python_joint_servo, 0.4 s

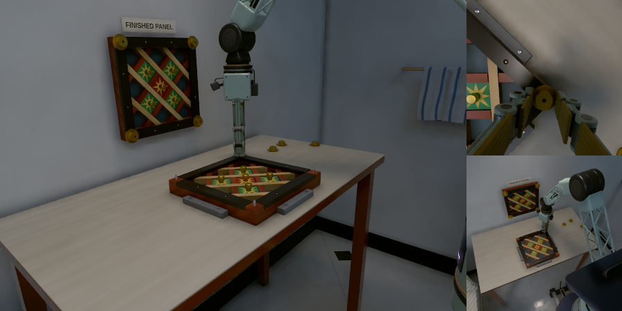R joints -6 37 107 0 36 150, 769 84 68, 1 0 -100, 59 -81 0, 38. Torso joints 23. Base. Camera 92 876 359, 64 -71 -29, -75 -66 -3
arm.servo_j([-0.112, 0.650, 1.864, 0.002, 0.622, 2.624])
arm.gripper.move(0.038)
torso.move(0.023)
base.move(0.000, 0.000, 0.000)

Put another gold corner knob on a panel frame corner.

arm.servo_j([-0.105, 0.625, 1.851, 0.000, 0.660, 2.549])
arm.gripper.move(0.046)
